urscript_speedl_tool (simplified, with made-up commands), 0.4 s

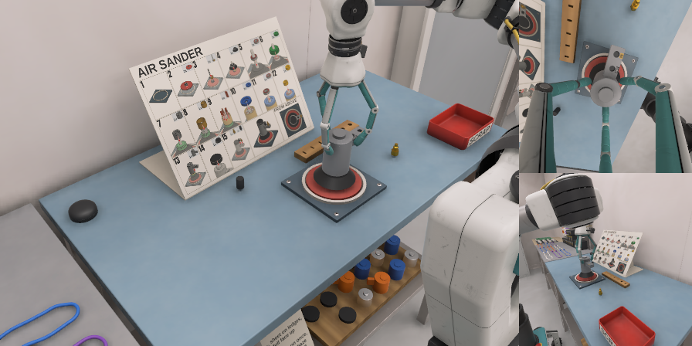R 161 578 840, 4 100 1, 46 -1 -89, 63, tips 0 -38 199, 33 19 200, -33 19 199. Base. Camera 705, -1 62 79, 100 1 0

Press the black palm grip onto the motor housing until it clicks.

speedl(in_tool([0.003, -0.001, -0.047, 0.00, 0.00, 0.00]), a=5)
rq_move(160)
set_thumb([0.000, -0.002, -0.001])
set_index([0.000, 0.000, 0.000])
set_middle([0.000, 0.000, 0.000])
set_base([0.000, 0.000, 0.000])
